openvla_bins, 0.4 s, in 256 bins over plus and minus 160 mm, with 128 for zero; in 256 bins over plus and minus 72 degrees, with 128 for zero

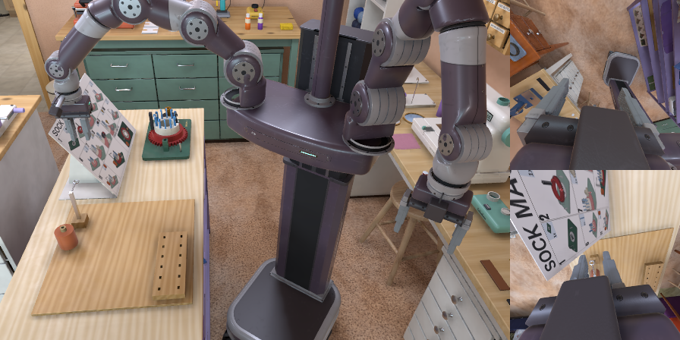R -526 -106 1194, -3 78 62, 99 -5 11, 30. L 342 130 794, -3 79 62, -85 -34 40, 94. Base. Camera 1738, 3 -79 -62

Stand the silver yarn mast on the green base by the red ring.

129 128 128 128 128 128 82 129 128 128 128 128 128 255 171 160 128
